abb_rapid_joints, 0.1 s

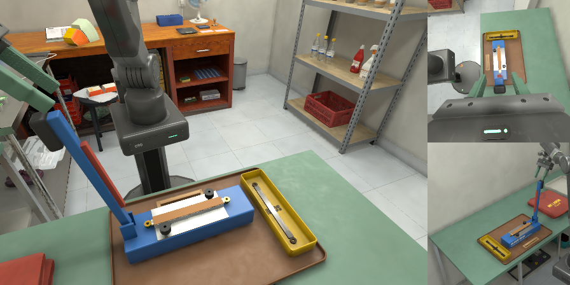R joints 30 34 49 33 110 72, 535 -208 425, 5 57 -82, 100 -7 1, 56. Torso joints 484. Base. Camera 928 -133 573, -73 35 -59, 44 90 -1
MoveAbsJ [30.3,34.1,48.5,33.5,110.4,72.1], vmax, fine, tool0;
g_MoveTo 56.0;
Set_torso [484.2];
Set_base [0.0,0.0,0.0];

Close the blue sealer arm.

MoveAbsJ [31.7,35.2,47.2,35.4,112.0,71.8], vmax, fine, tool0;
Set_base [0.0,0.1,0.0];
